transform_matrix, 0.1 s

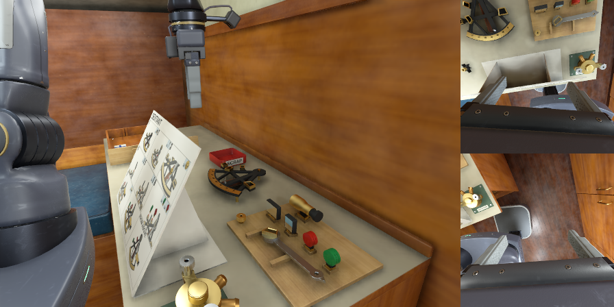R 299 -353 395, 0 0 -100, 0 -100 0, 110. L 390 216 335, 0 0 -100, 0 -100 0, 110. Base. Camera 365 -324 406, 17 92 -34, 98 -19 -3
right matrix: 1.000 0.000 -0.001 0.299 0.000 -1.000 0.000 -0.353 -0.001 0.000 -1.000 0.395; gripper: 0.110
left matrix: 1.000 0.005 -0.002 0.390 0.005 -1.000 0.001 0.216 -0.002 -0.001 -1.000 0.335; gripper: 0.110
base: 0.000 0.000 0.000

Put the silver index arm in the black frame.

left matrix: 0.996 0.092 -0.011 0.398 0.092 -0.996 -0.001 0.210 -0.011 0.000 -1.000 0.322; gripper: 0.070
